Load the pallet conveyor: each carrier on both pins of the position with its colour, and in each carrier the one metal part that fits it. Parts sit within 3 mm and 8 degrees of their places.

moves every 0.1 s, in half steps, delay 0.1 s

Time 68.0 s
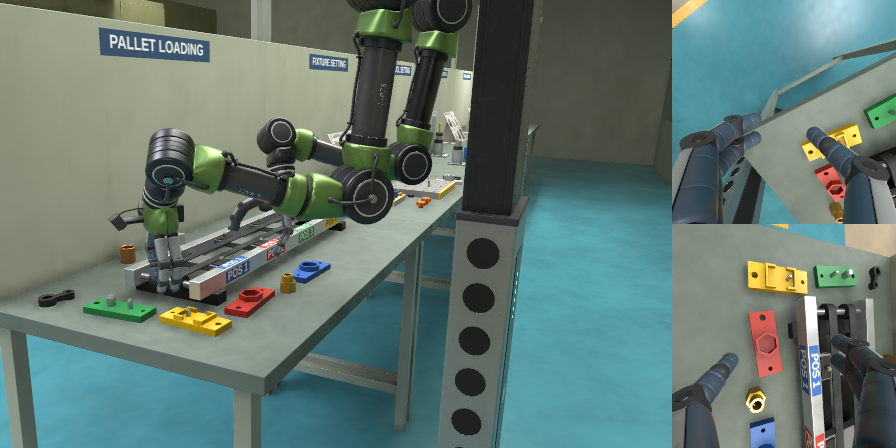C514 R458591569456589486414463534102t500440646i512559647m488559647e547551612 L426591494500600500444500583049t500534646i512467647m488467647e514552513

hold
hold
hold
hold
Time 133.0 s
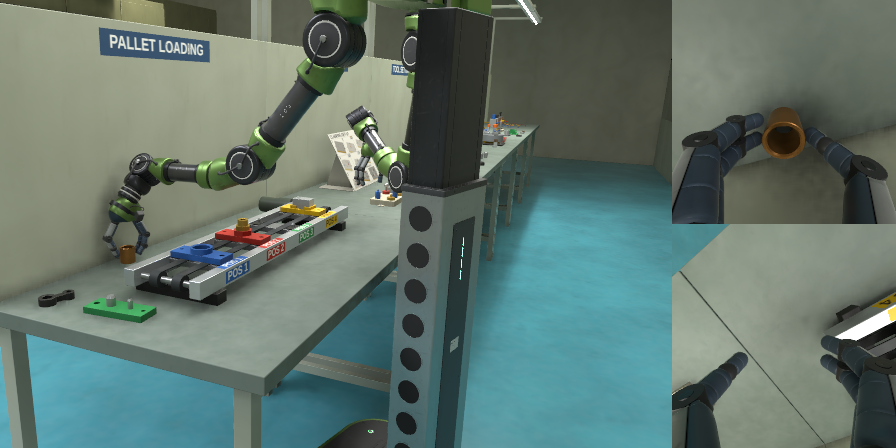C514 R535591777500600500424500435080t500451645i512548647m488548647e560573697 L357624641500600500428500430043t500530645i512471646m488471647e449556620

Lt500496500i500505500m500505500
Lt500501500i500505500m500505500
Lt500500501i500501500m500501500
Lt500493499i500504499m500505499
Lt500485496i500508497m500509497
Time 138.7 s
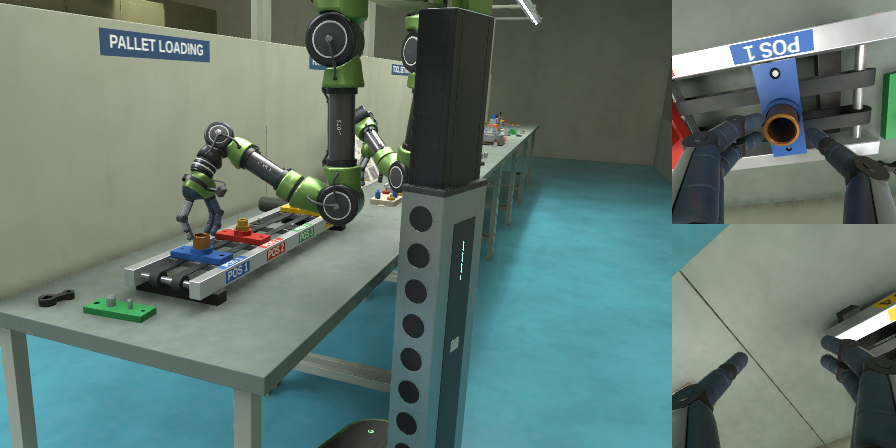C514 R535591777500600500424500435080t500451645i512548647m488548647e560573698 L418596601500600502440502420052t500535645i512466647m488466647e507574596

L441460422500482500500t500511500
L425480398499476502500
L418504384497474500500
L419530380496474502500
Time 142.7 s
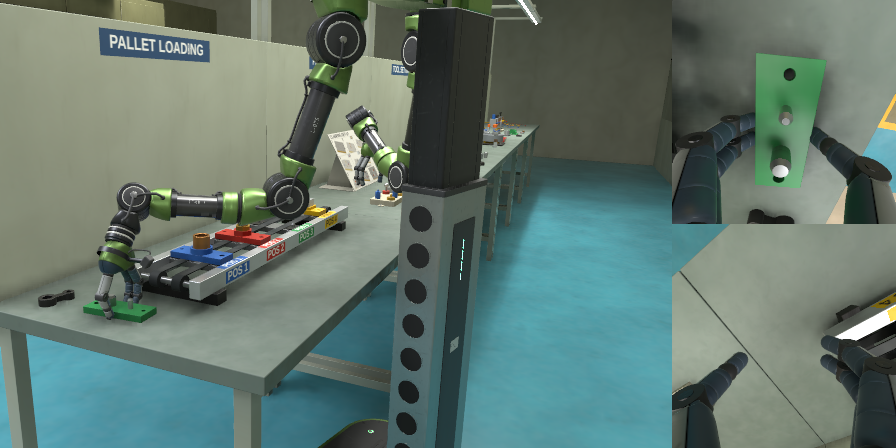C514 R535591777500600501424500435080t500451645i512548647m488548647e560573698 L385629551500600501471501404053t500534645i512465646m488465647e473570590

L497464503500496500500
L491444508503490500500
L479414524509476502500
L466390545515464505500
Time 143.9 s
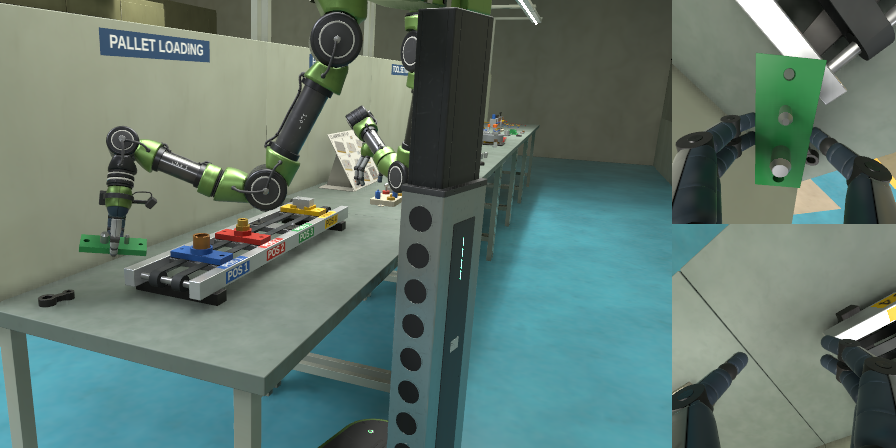C514 R535591776500600501424501435080t500451645i512548647m488548647e560573698 L371601583478595520528526408053t500534645i512465646m488465647e462566595

L514534655533432520500
L528536651532432518500
L539530647532432512500
L547524647532432506500
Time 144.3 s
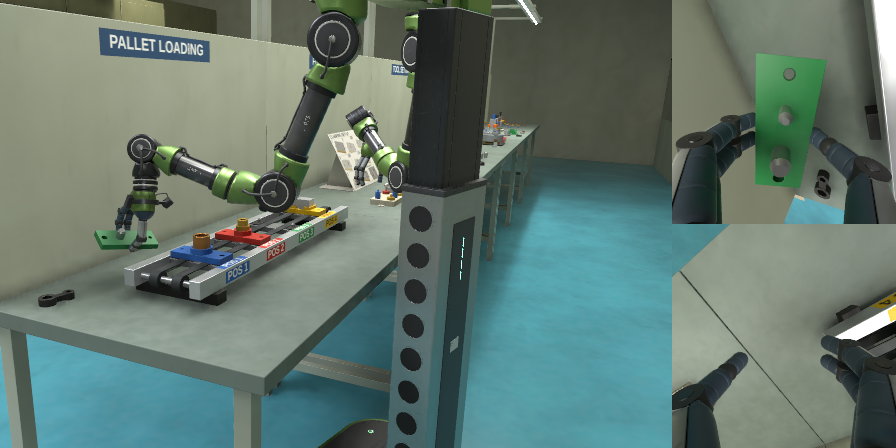C514 R535591777500600501424500435080t500451645i512548647m488548647e560573698 L371606613455586523558548435053t500534645i512465646m488465647e469569601

L554514645531432501500
L559506643532432496500
L565494641531434492500
L568484638529434488500
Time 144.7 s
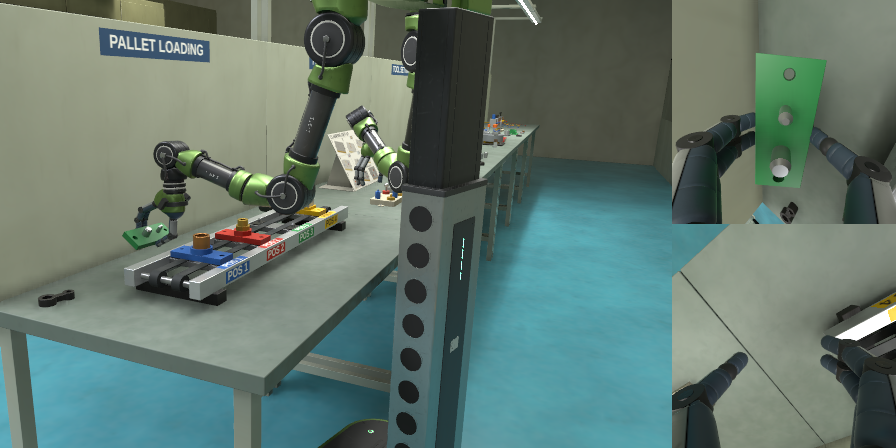C514 R535591777500600501424500435080t500451645i512548647m488548647e560573698 L378609637444581517576558471053t500534645i512465646m488465647e476571606

L575474636529434482500
L580464633527434478500
L590458625525434474500
L601456619521434470500
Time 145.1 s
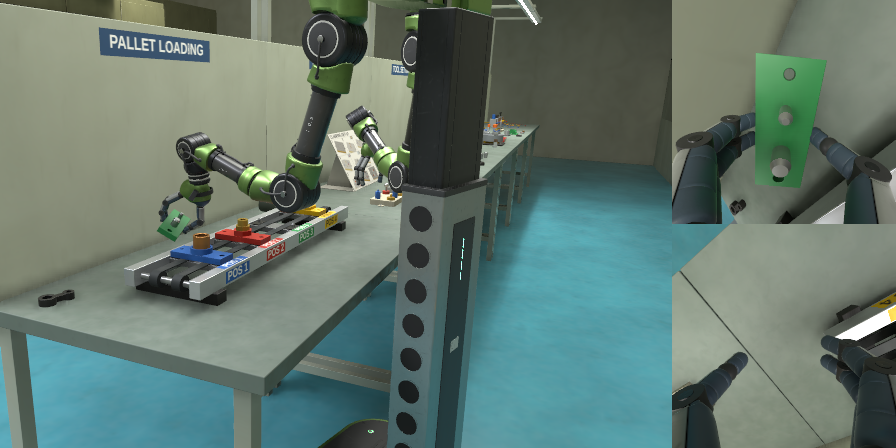C514 R535591777500600501424500435080t500451645i512548647m488548647e560573698 L390606659446584509584553511053t500534645i512465646m488465647e478571611

L616462608519434466500
L626470599516436463500
L638482585516436461500
L646494573514436459500
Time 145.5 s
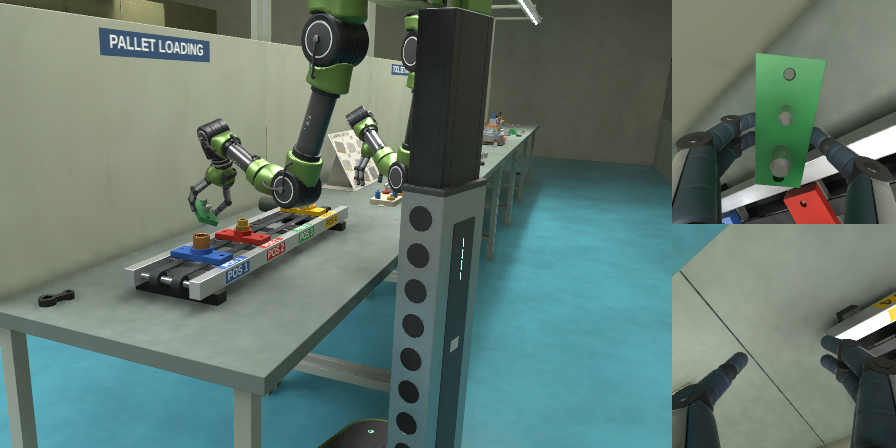C514 R535591777500600500424500435080t500451645i512548647m488548647e560573698 L408600678460591500580536548053t500534645i512465646m488465647e478570616

L653506561513436461500
L656514553511436462500
L655524544512438465500
L646530536511444469500
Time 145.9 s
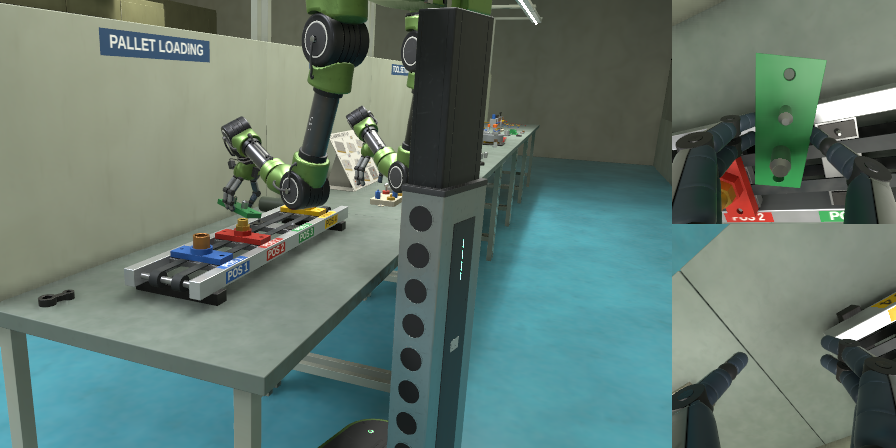C514 R535591777500600500424500435080t500451645i512548647m488548647e560573697 L432600689481598495563516576053t500534645i512465646m488465647e484571616

L618532526508456475500
L585528515506470484500
L547518507504482490500
hold
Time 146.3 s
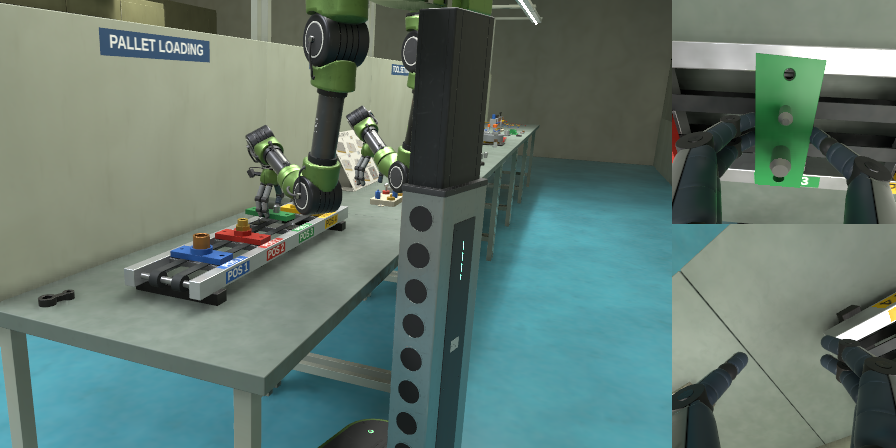C514 R536591777500600500424500435080t500451645i512548647m488548647e560573698 L454605695497600496541504591053t500534645i512465646m488465647e492573611

hold
hold
hold
hold
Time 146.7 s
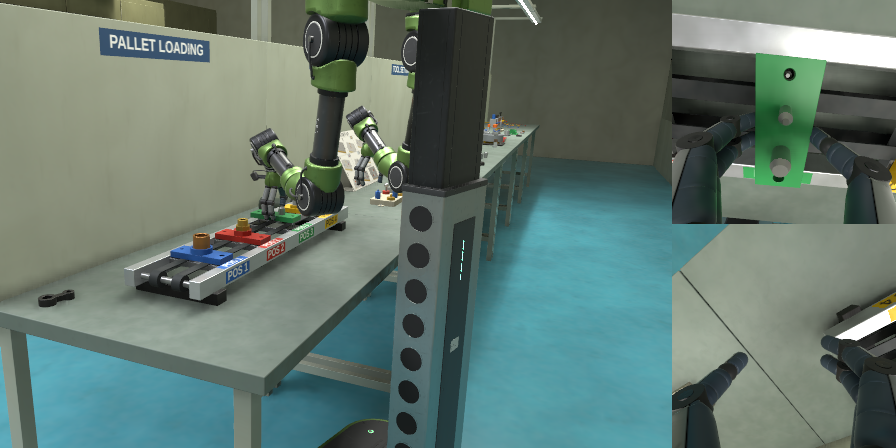C514 R535591777500600500424500435080t500451645i512548647m488548647e560573698 L456606695500600497537503593053t500534645i512465646m488465647e493573609

hold
Lt500483496m500515497
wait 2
L501502498
L503506497503500500500
L503510497
L501510496
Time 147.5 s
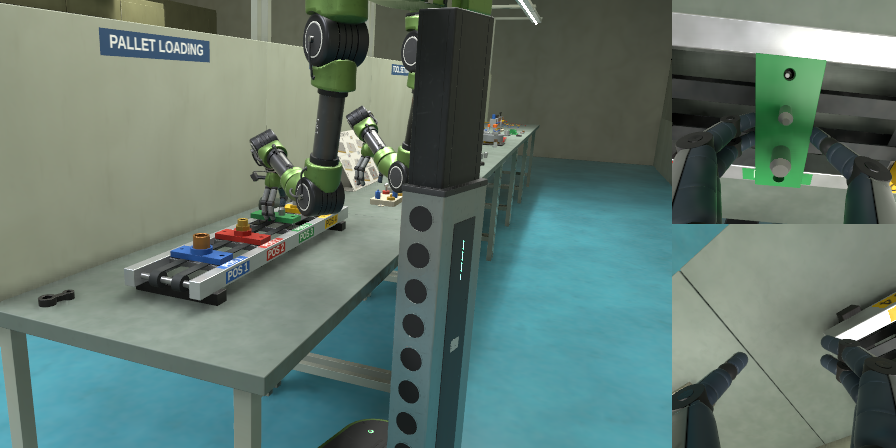C514 R535591777500600500424500435080t500451645i512548647m488548647e560573698 L456607695500600498538502593053t500534645i512465646m488465647e493573609

L501510496501500498500
L503510497
L503510497
L501510498
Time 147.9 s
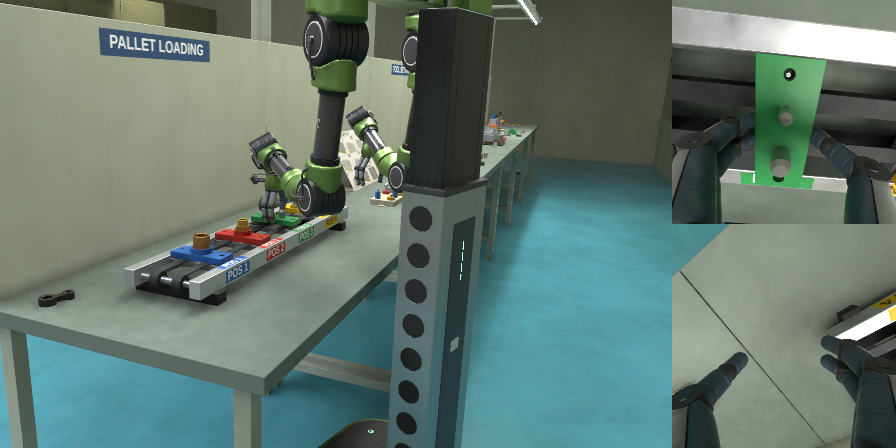C514 R536591777500600500424500435080t500451645i512548647m488548647e560573698 L456609695500600498538501593053t500534645i512465646m488465647e494574608

L501510498
L501510498
L501508498
hold
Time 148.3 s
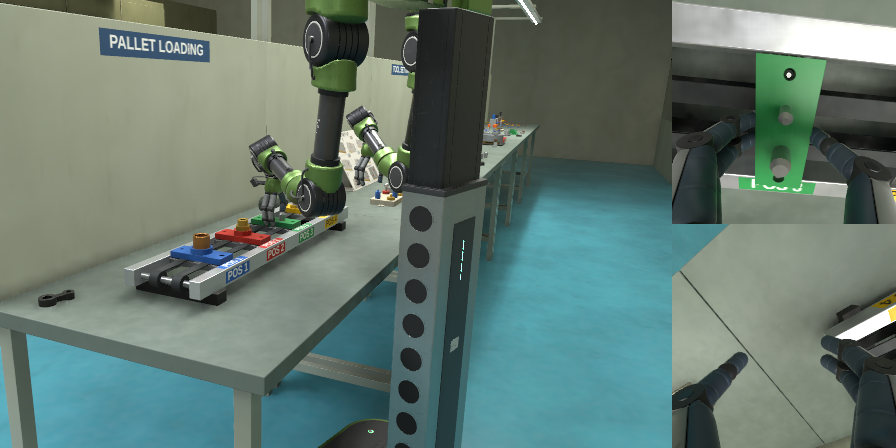C514 R535591777500600500424500435080t500451645i512548647m488548647e560573698 L456611695501600498538501593053t500534645i512465646m488465647e494574608

L501504498
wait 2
L501502498t500491499i500509499m500509499
L501500498t500499500i500501500m500501500
L501496498t500501500i500499500m500499500
L501490498t500503500i500498500m500498500
L501476498t500504500i500497500m500497500
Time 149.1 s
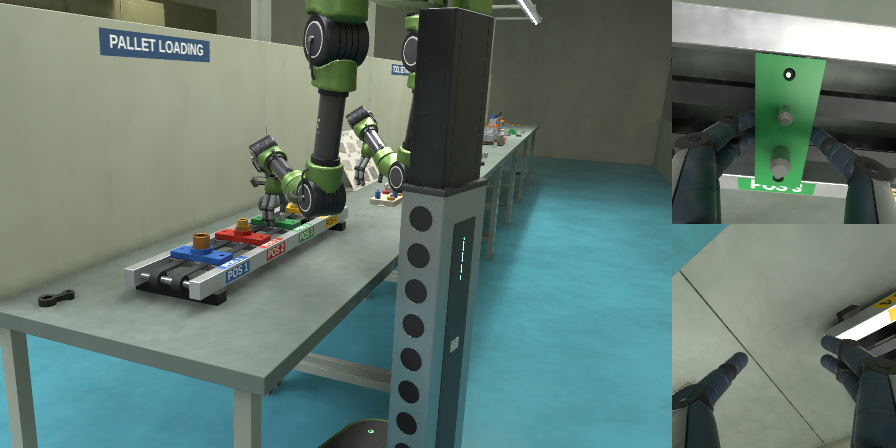C514 R535591777500600500424500435080t500451645i512548647m488548647e560573698 L456611695500600498538501593056t500536645i512463646m488463647e494574608

L500460497t500508500i500493500m500493500
L494450492500498500500
L482446484500494500500i500496500m500496500
L453440462501488498500
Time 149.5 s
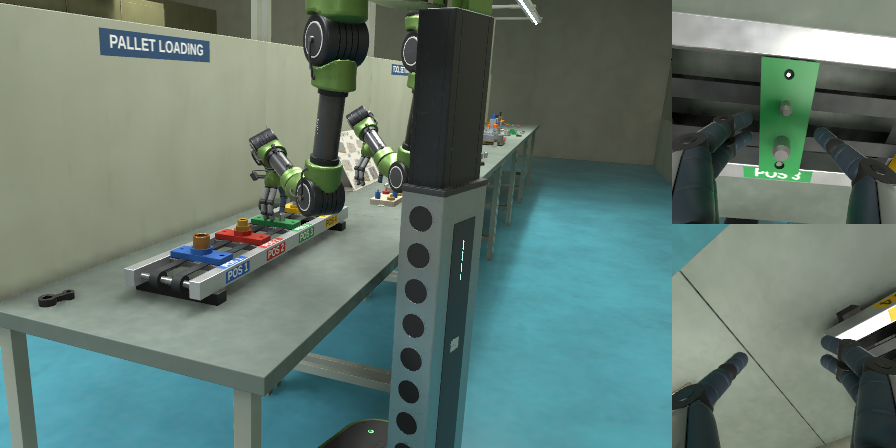C514 R536591777500600500424500435080t500451645i512548647m488548647e560573698 L456606695500600498537501593068t500542645i512458647m488458647e493574609

L423438442503480497500
L395450420500472497500
L378470405500468497500
L371490396497466497500
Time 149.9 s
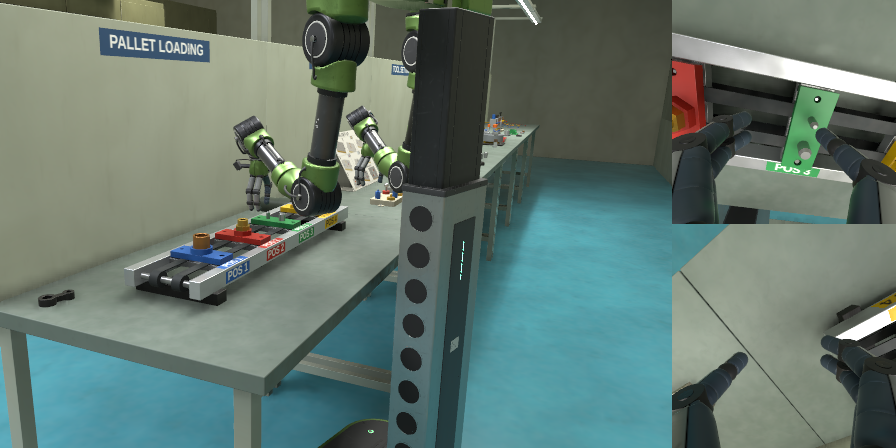C514 R536591777500600500424500435080t500451645i512548647m488548647e560573698 L443596685502600500526500597070t500544645i512457646m488457647e491573609

L371504389497466497500
L374514386496466499500
L378522381496466499500
L379526380496466499500
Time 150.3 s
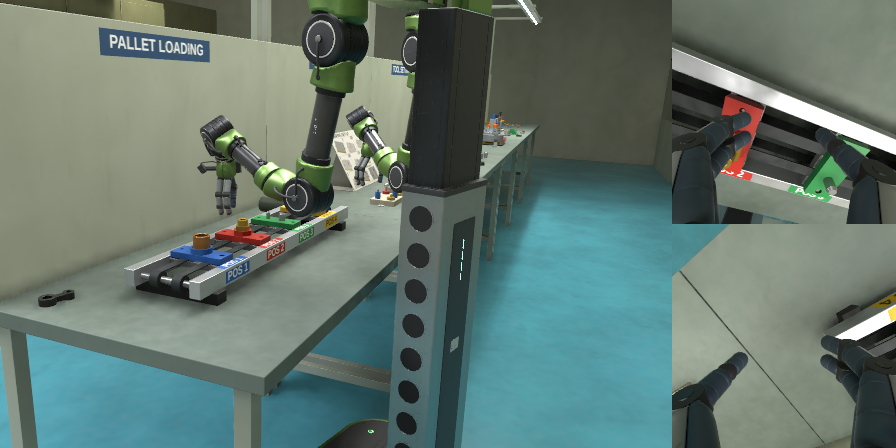C514 R535591777500600500424500435080t500451645i512548647m488548647e560573698 L422596668504600499506501600070t500544645i512457646m488457647e486573607

L383528378496464499500
L386528375496464499500
L387530373496464499500
L390532370497466500500
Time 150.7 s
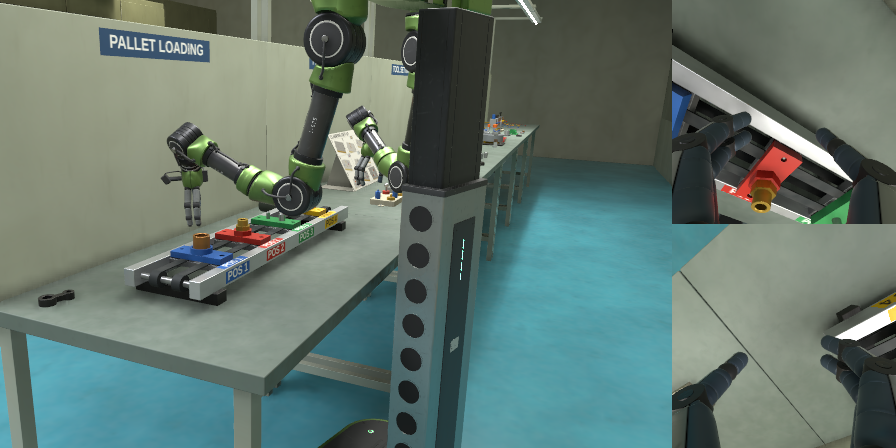C514 R535591777500600500424500435080t500451645i512548647m488548647e560573698 L402601647506600499486502599070t500544645i512457646m488457647e480572605

L392532372496466502500
L394532369497466503500
L398532367497464503500
L400532365497464503500
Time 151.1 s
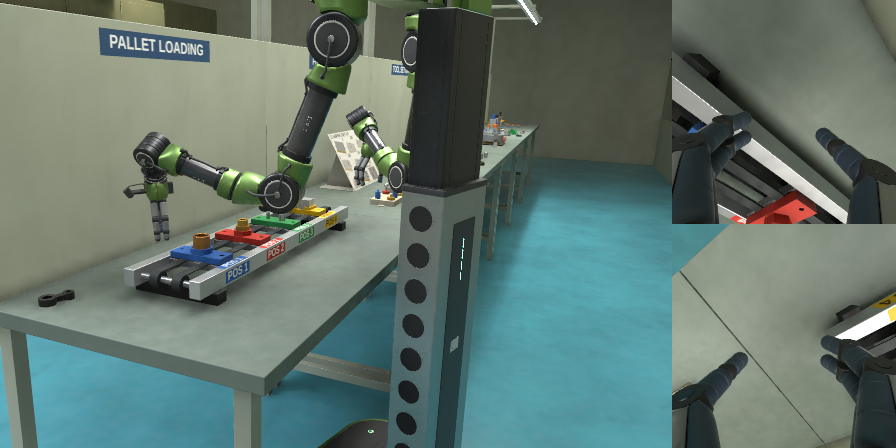C514 R535591777500600500424500435080t500451645i512548647m488548647e560573698 L383606626507600499467503594070t500544645i512457646m488457647e471569602

L404532364497464503500
L405532362497464503500
L408532359499464504500
L410530359499462507500
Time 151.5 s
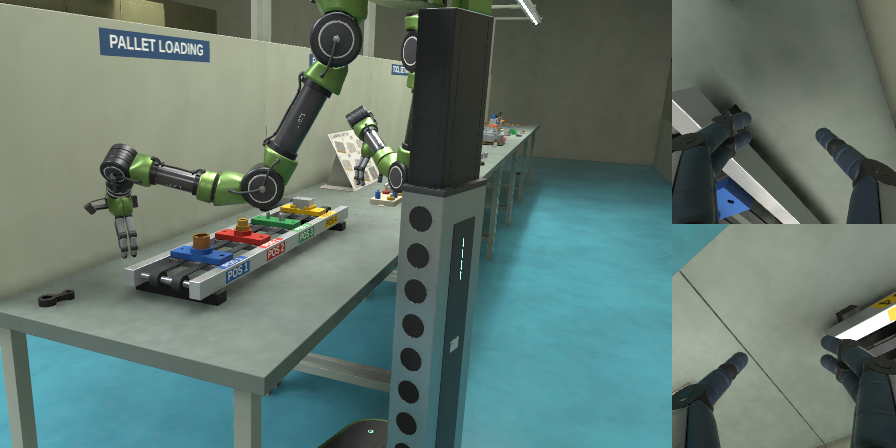C514 R535591777500600500424500435080t500451645i512548647m488548647e560573698 L367612604507600500448504585070t500544645i512457646m488457647e460565596

L413530359499462507500
L416528359498462509500
L422526364498462509500
L438520385496468507500
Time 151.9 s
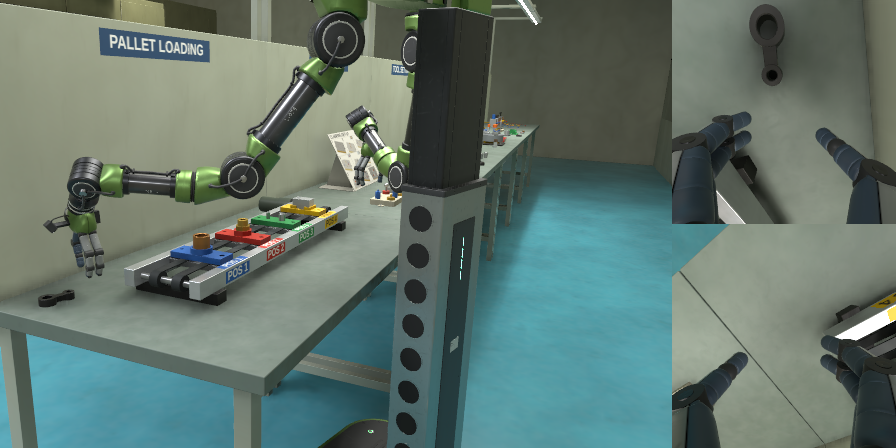C514 R535591776500600501424500435080t500451645i512548647m488548647e560573698 L352617580503600501430502572070t500544645i512457646m488457647e448558587

L457514415498476506500
L475508452
L491502479497494503500
hold
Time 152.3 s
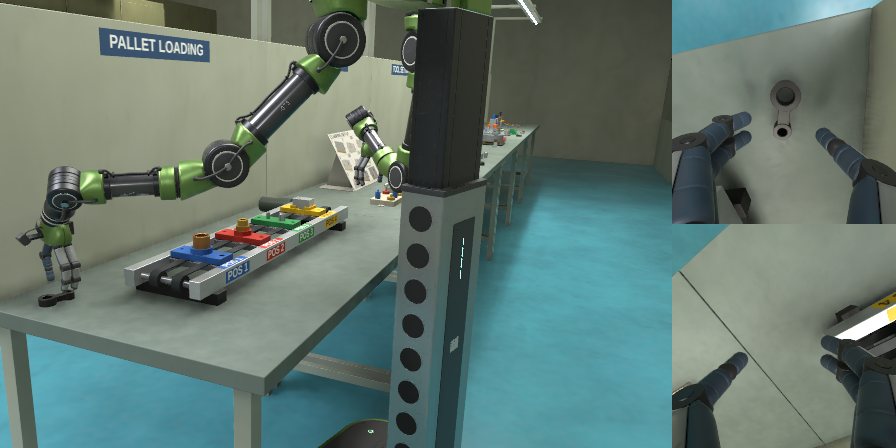C514 R535591776500600501424500435080t500451645i512548647m488548647e560573698 L344620566501600501422500562070t500544645i512457646m488457647e440550580

L503498500
hold
hold
L502504501t500494501i500505500m500505500
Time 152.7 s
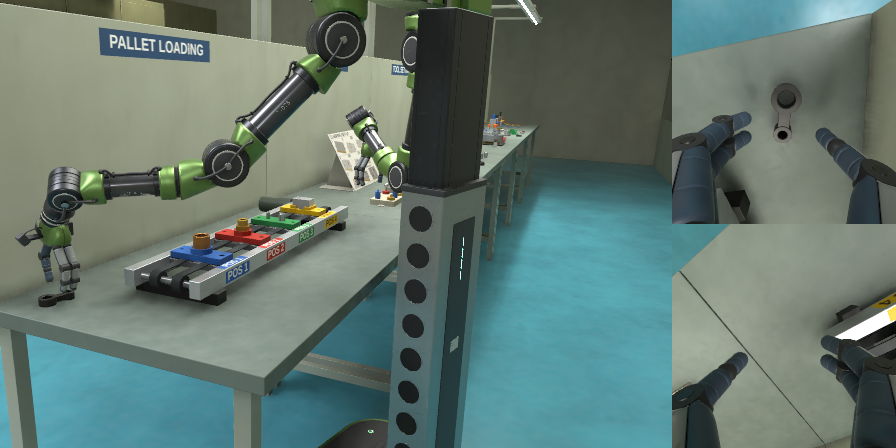C514 R535591777500600501424500435080t500451645i512548647m488548647e560573698 L344620566500600500421501562070t500544645i512457646m488457647e440550579

L502510501
L503514503i500505500
L504514501t500495500i500505500m500505500
L503512500t500495500i500505500m500505500
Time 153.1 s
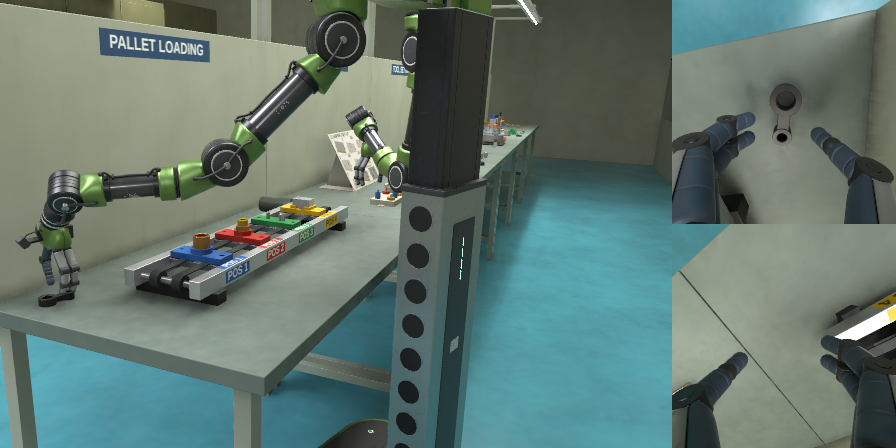C514 R535591776500600501424500435080t500451645i512548647m488548647e560573698 L344622566501600500421501562060t500538646i512461647m488461647e439550579

L503512500t500495500i500505500m500505500
L503512500t500495500i500505500m500505500
L504512501t500495500i500505500m500505500
L503512503t500494500i500505500m500505500
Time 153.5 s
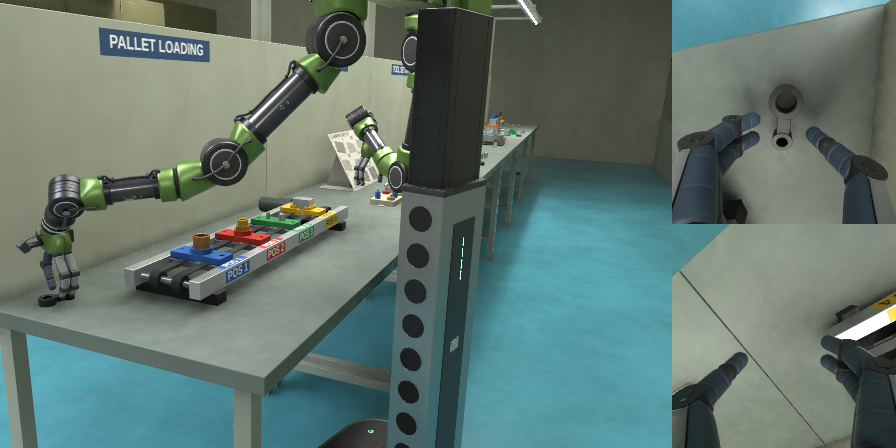C514 R535591776500600501424500435080t500451645i512548647m488548647e560573698 L344624566500600500421501562049t500532646i512467647m488466647e439549579

L503512503502500501500t500494500i500505500m500505500
L502510501t500494500i500505500m500506500
L503510500t500494500i500505500m500506500
L503508500t500494500i500505500m500506500
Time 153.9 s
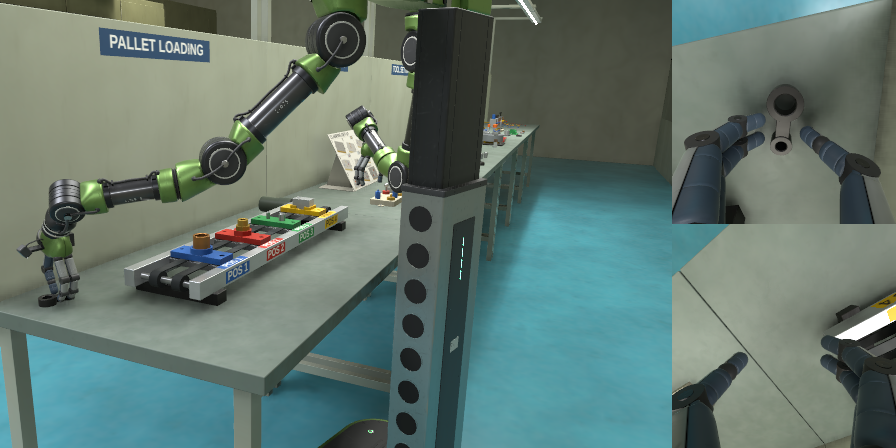C514 R535591776500600501424500435080t500451645i512548647m488548647e560573698 L344626566500600500421500562038t500526646i512472647m488472647e438549579

L503508500t500494500i500505500m500506500
L503506500t500494500i500505500m500506500
L503504500t500494500i500505500m500506500
Lt500494500i500505500m500506500
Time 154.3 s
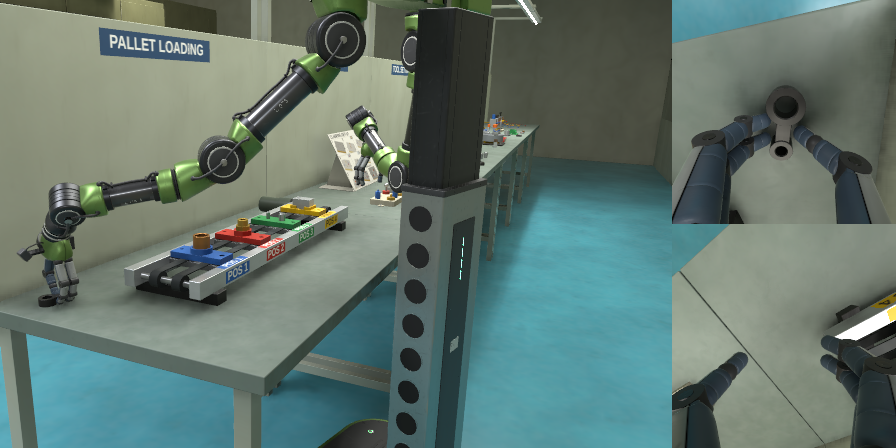C514 R535591776500600501424500435080t500451645i512548647m488548647e560573698 L344628566500600500421500562023t500518646i512478647m488479647e437548579

L504500501t500494500i500505500m500506500
Lt500494500i500505500m500500499
Lt500498499i500501500m500502499
Lt500492496i500505498m500508497
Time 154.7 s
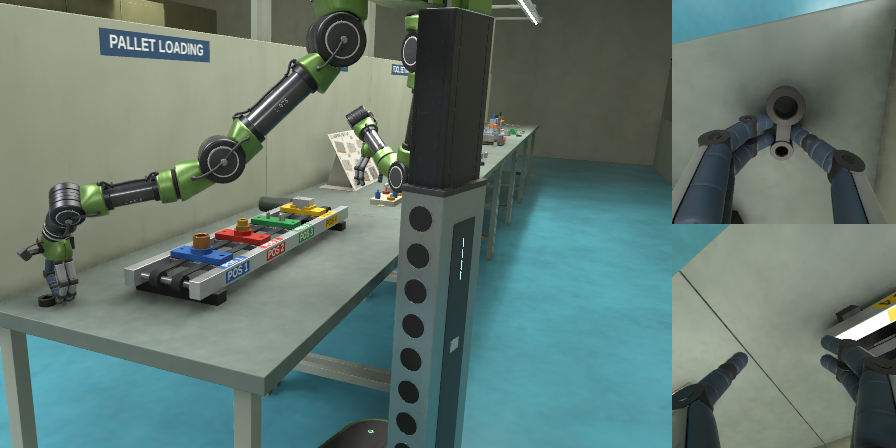C514 R535591776500600501424500435080t500451645i512548647m488548647e560573698 L344628566500600500421500562016t500514647i512482647m488481647e437548579

Lt500486493i500510496m500514496
Lt500483492i500513495m500516495
hold
L503496500m500515495
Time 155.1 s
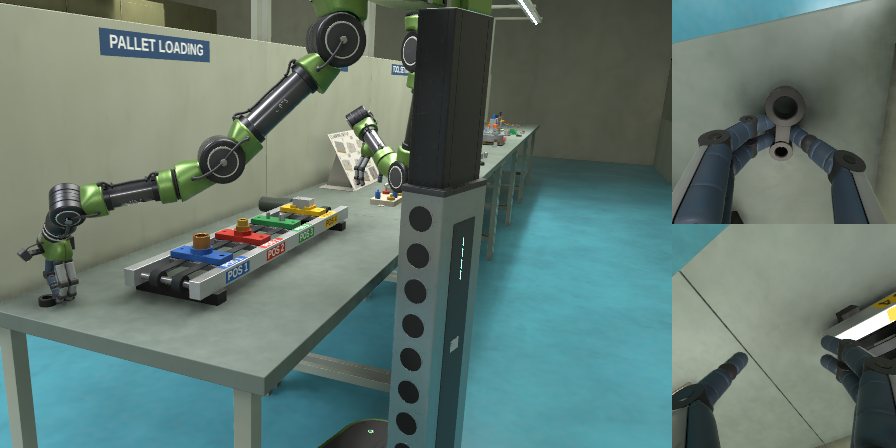C514 R535591776500600501424500435080t500451645i512548647m488548647e560573698 L344628566500600500421500562013t500513645i512483646m488483647e437548579

L503490500
L503480505499504502500
L505472512499510502500
L512468529496526502500
L519468551496546502500
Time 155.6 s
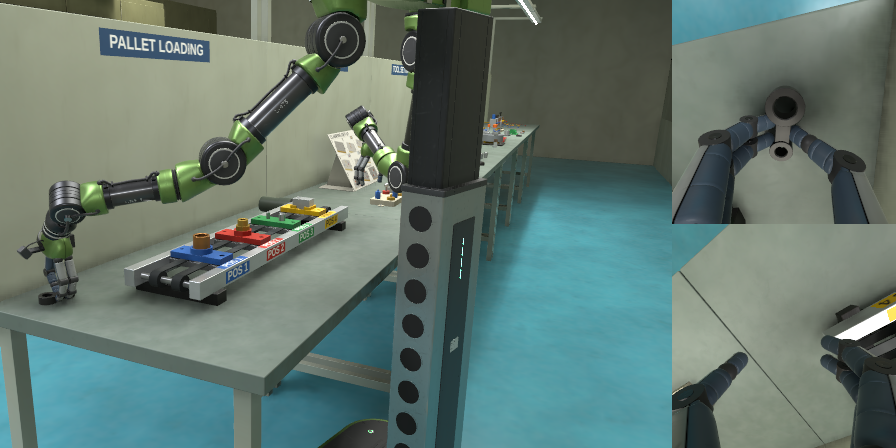C514 R535591776500600501424501435080t500451645i512548647m488548647e560573698 L344627567500600500423500563013t500513645i512483646m488483647e439549579

L525470569493564502500
L530478584493574502500
L532484588493580502500
L535490591495580503500
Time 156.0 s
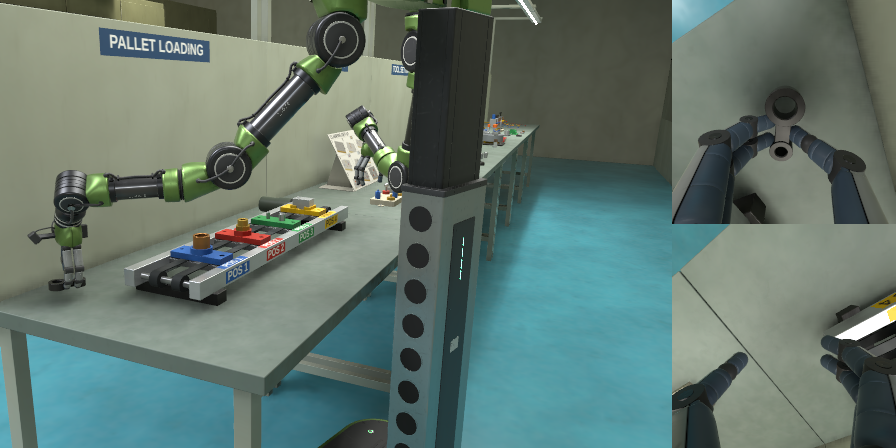C514 R535591776500600501424500435080t500451645i512548647m488548647e560573698 L347622577498600497446502584013t500513645i512483646m488483647e441552583

L536492590493582505500
L536494590493580505500
L538496591490582505500
L538496591490580505500
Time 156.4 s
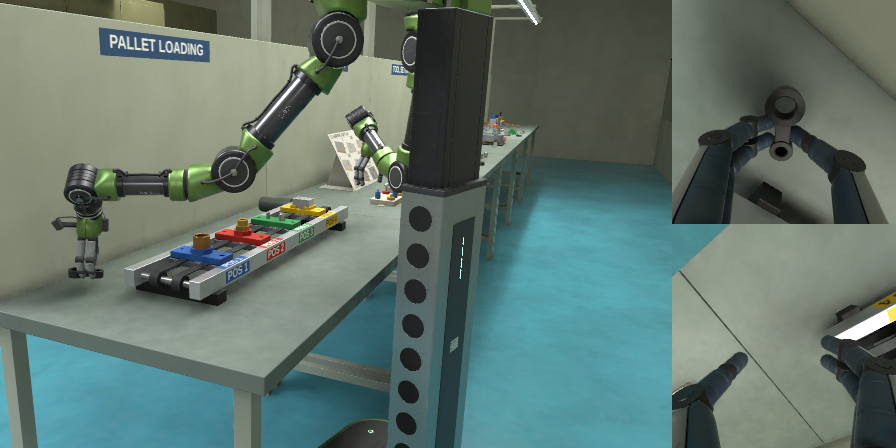C514 R535591776500600501424501435080t500451645i512548647m488548647e560573698 L352621590494600494484505599013t500513645i512483646m488483647e444555589

L538496591491580508500
L538496591491580508500
L538496588489580509500
L538498588488580511500
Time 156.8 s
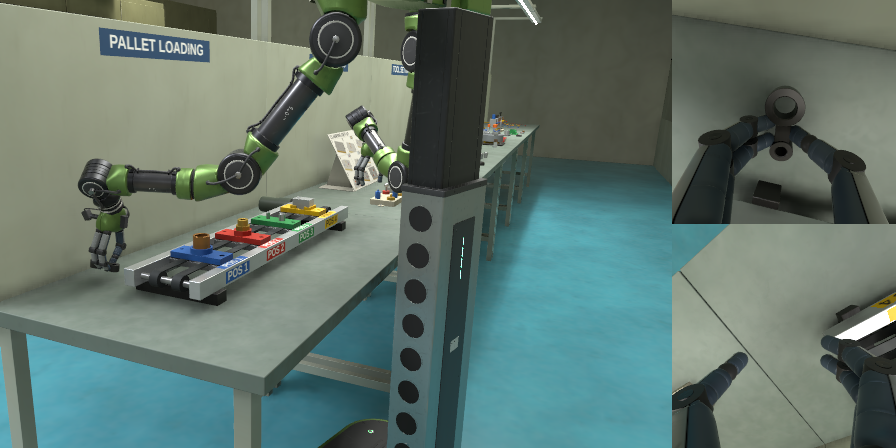C514 R535591777500600501424501435080t500451645i512548647m488548647e560573697 L358621607486599493535512593013t500513645i512483646m488483647e446557596

L539498587490580512500
L538496588488580514500
L540496588488578516500
L539496587487578518500
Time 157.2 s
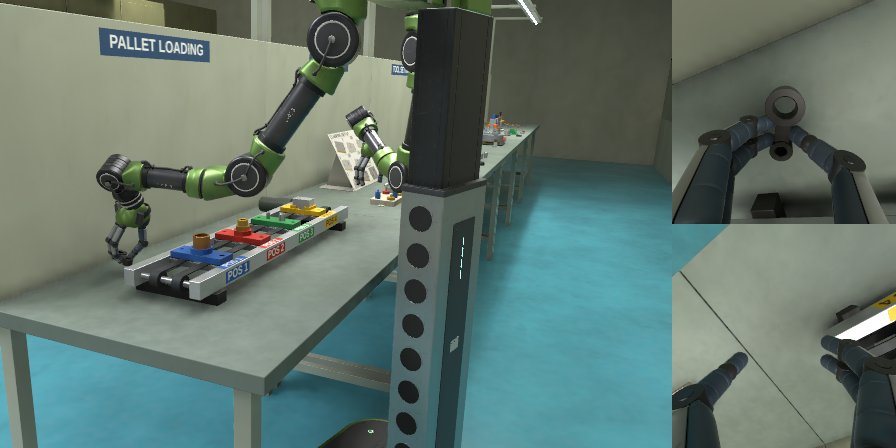C514 R535591777500600501424500435080t500451645i512548647m488548647e560573697 L364621622476597495572521566013t500513645i512483646m488483647e451560603

L543498585489578519500
L541496584489578519500
L544496580487578521500
L545494579487576521500
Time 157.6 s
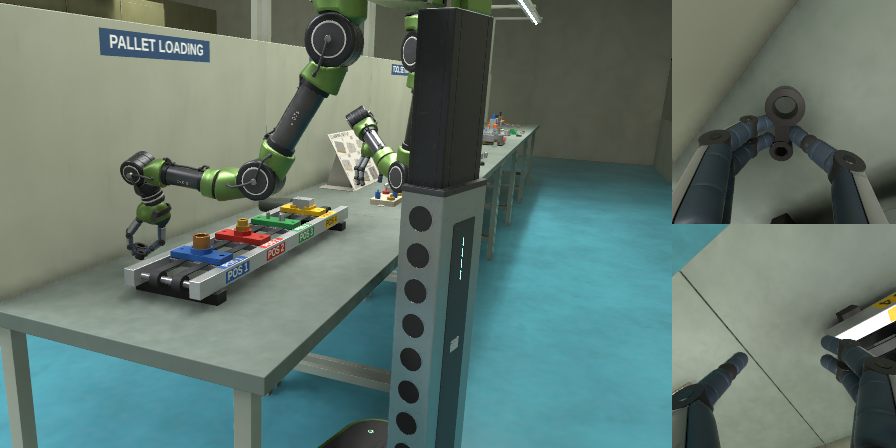C514 R535591777500600501424500435080t500451645i512548647m488548647e560573697 L370621636465594502591533526013t500513645i512483646m488483647e458564609

L548492576487576521500
L552488574487578521500
L553482573487578521500
L558478571486578519500
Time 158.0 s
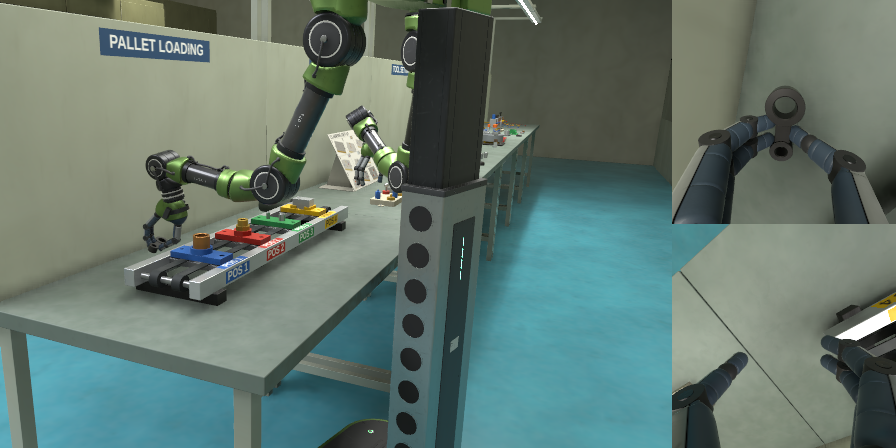C514 R535591777500600500424500435080t500451645i512548647m488548647e560573697 L378620650457589513588545482013t500513645i512483646m488483647e466567612

L560470568486578519500
L563464568486578519500
L569458567486578519500
L571452567484576521500
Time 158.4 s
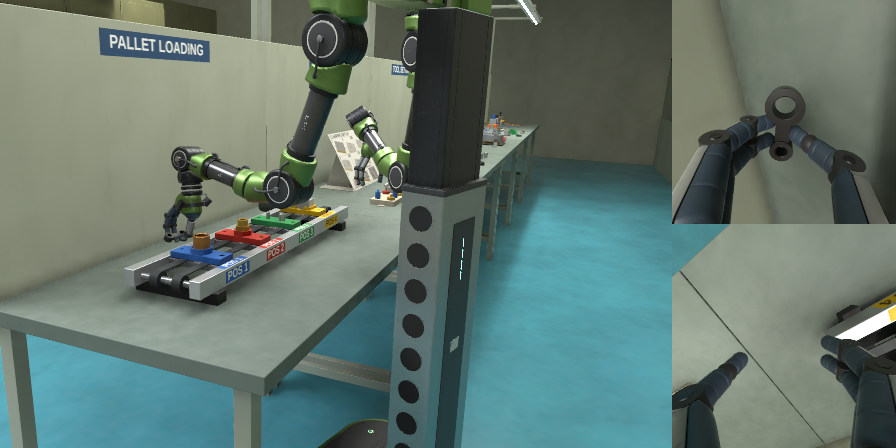C514 R535591777500600500424500435080t500451645i512548647m488548647e560573697 L387616662456586526565551443013t500513645i512483646m488483647e474569613

L578446565483576520500
L585440563483578520500
L594436563484578518500
L601436561484578518500
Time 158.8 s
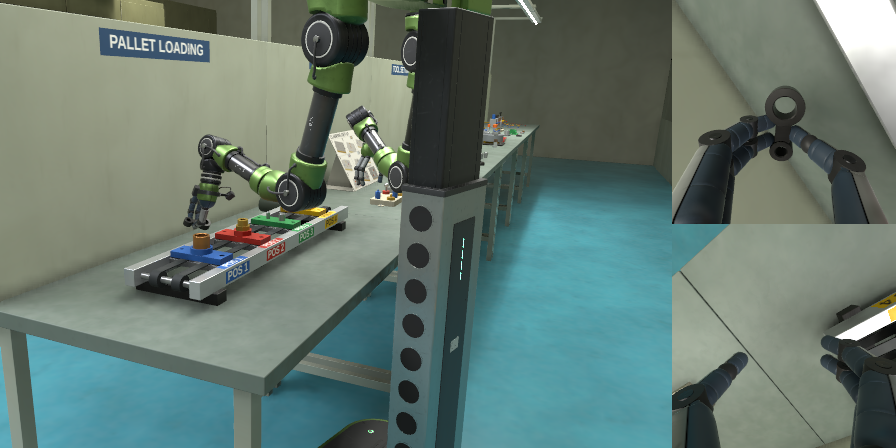C514 R535591777500600500424500435080t500451645i512548647m488548647e560573698 L400608673460584537527549417013t500513645i512483646m488483647e482571613

L609434560484576518500
L613436558486576519500
L604442551487568518500
L584454538490554515500
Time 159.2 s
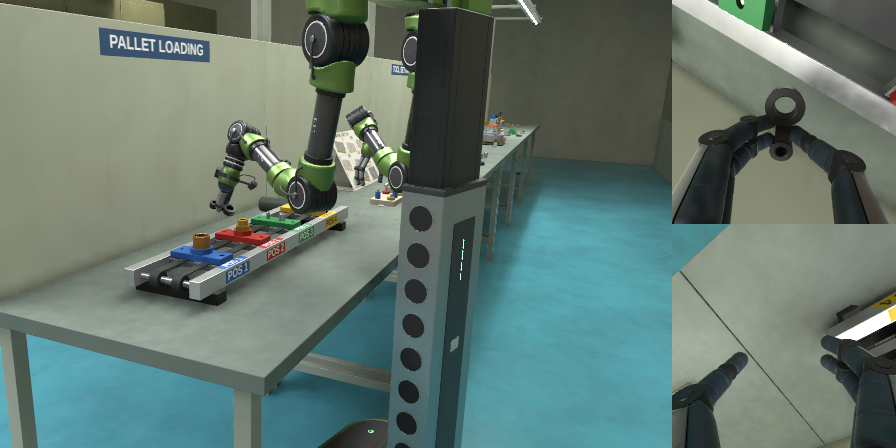C514 R535591777500600500424500435080t500451645i512548647m488548647e560573698 L418597684470584545482541411013t500513645i512483646m488483647e489573612

L554468523494534510500
L528484511
L511494502500506500500
hold
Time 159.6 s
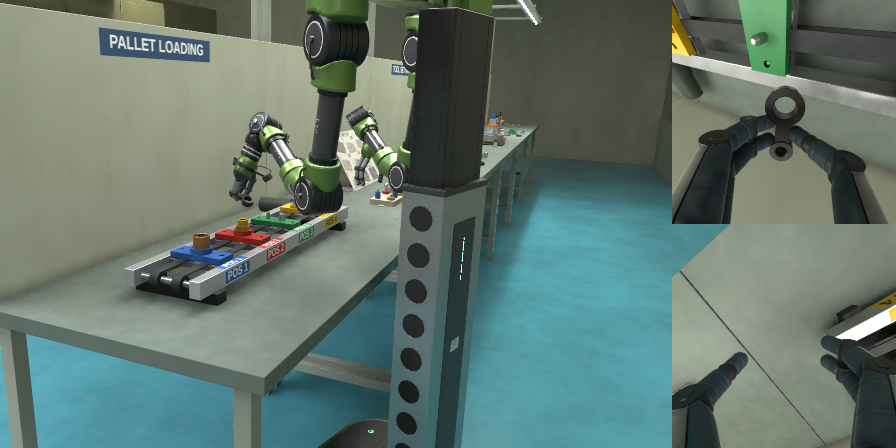C514 R536591777500600500424500435080t500451645i512548647m488548647e560573698 L429591690475584548458535416013t500513645i512483646m488483647e492573611

hold
hold
R501494498 L500494497
R501482498e499484502 L500482497e499484502
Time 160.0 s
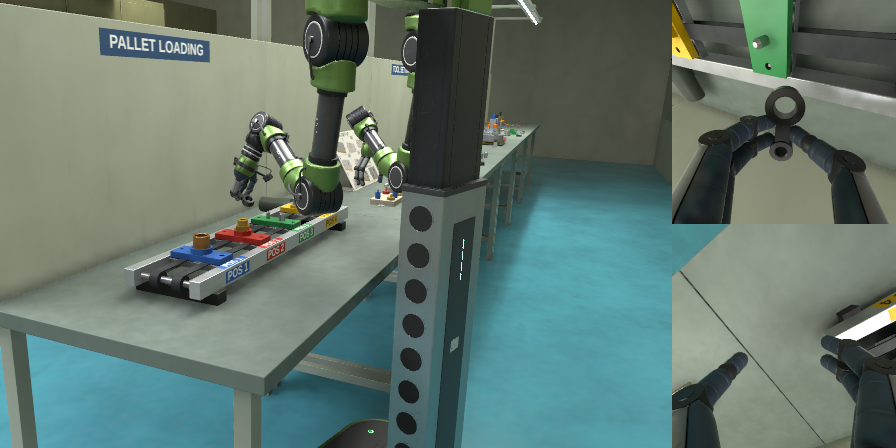C514 R535591777500600500424500435080t500451645i512548647m488548647e560573698 L430591690476584548457535417013t500513645i512483646m488483647e492573611

R501464498e499466502 L500464497t500485493i500512495m500516494e499466502
R501446498e499450502 L501446498e499450502
R501434496e496444505 L503432497e498444506
R501434496e496444505 L503432497e498444506
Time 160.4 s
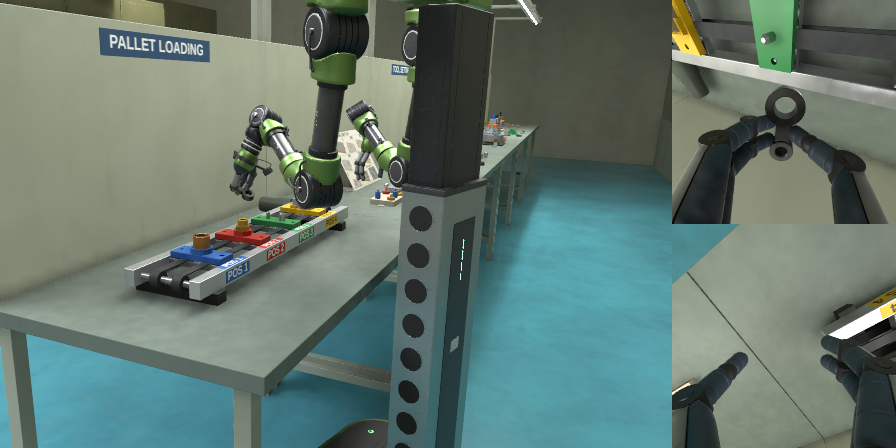C514 R535585777500600500424500435080t500451645i512548647m488548647e560569698 L429585690476584548457535417013t500513645i512483646m488483647e492569611

R501438496e497446503 L503436497e497444503
R501444498e499446502 L501444498e499446502
R501446498e499446502 L501446498e499446502
R501450498e500446500 L500450497e500446500
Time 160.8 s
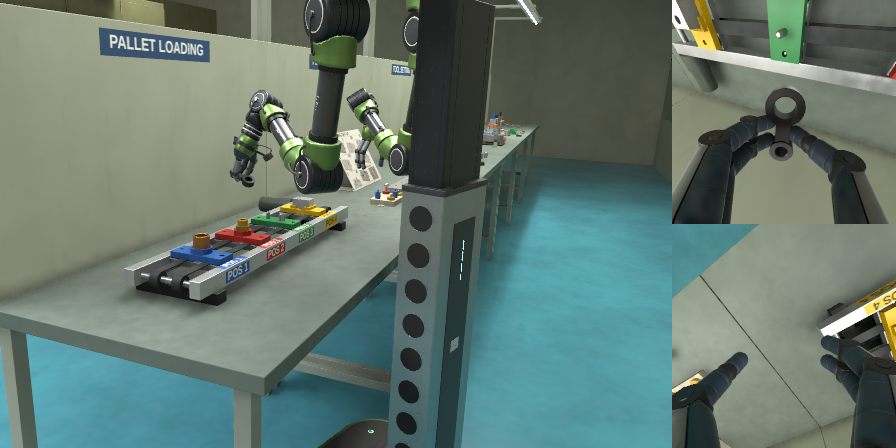C514 R535574777500600500424500435080t500451645i512548647m488548647e560560698 L430575690476584548457535417013t500513645i512483646m488483647e492560611

R501462498e501450496 L500460497e503450497
R503478497
L503490497
hold
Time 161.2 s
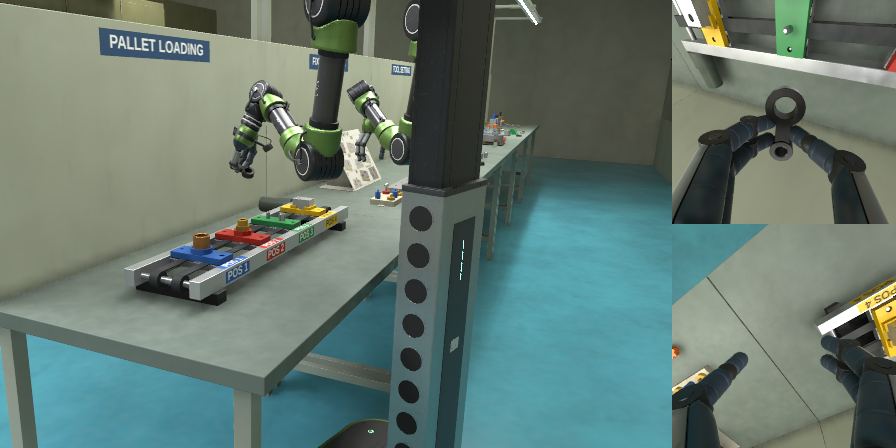C514 R536569777500600500424500435080t500451645i512548647m488548647e560552698 L429569690476584548457535417013t500513645i512483646m488483647e492551611

hold
hold
B499499500
B492495500
B480489500
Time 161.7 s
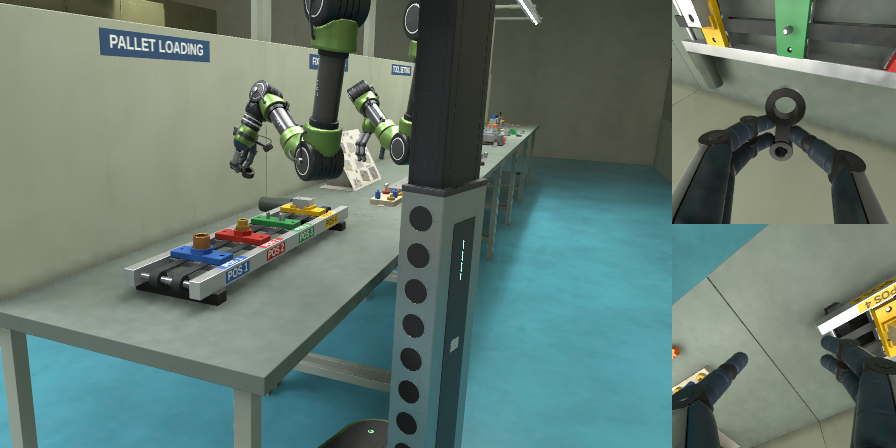C514 R536569777500600500424500435080t500451645i512548647m488548647e560551698 L429569690476584548457535417013t500513645i512483646m488483647e492551611

B466482500
B456475500
B448471500
B444469499
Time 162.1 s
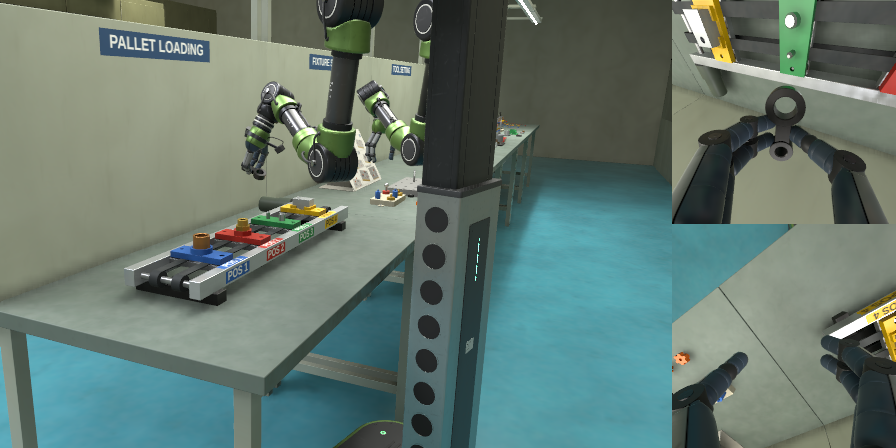C514 R548569775501600501424501435080t500451645i512548647m488548647e574552695 L442569688476584548457536417013t500513645i512483646m488483647e506551608

L502498501499500502500 B444469499
R493500502 B449471500
B457475500
L490502499 B467481500
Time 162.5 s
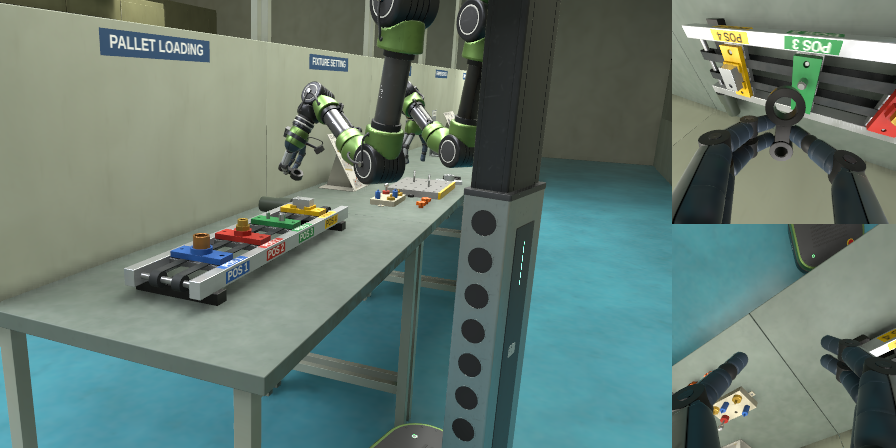C514 R573569771500600501424500435080t500451645i512548647m488548647e599551692 L467568685475584548457535417013t500513645i512483646m488483647e531551605

B478488500
hold
hold
hold
